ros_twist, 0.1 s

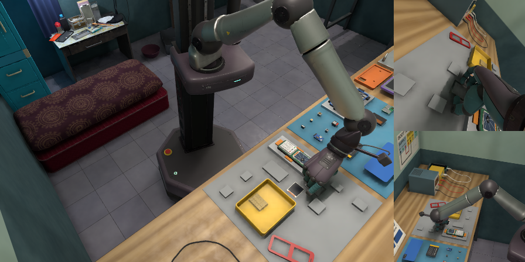R 619 140 801, 1 0 -100, 32 -95 0, 22, tips 17 21 107, 17 71 108, 7 45 62, -10 42 56, -22 42 51. Base. Camera 886 -327 1550, -62 21 -76, 34 94 -2

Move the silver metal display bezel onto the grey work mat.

twist: {linear: {x: 0.000, y: 0.000, z: 0.000}, angular: {x: 0.00, y: 0.00, z: 0.00}}
gripper: {position: 0.007}
thumb: {thumb_x: -0.017, thumb_y: -0.167, thumb_z: 0.056}
index: {index_x: -0.026, index_y: 0.159, index_z: 0.076}
middle: {middle_x: 0.000, middle_y: 0.000, middle_z: 0.000}
ring: {ring_x: 0.000, ring_y: 0.000, ring_z: 0.000}
little: {little_x: 0.000, little_y: 0.000, little_z: 0.000}
cmd_vel: {linear: {x: 0.000, y: 0.000}, angular: {z: 0.00}}
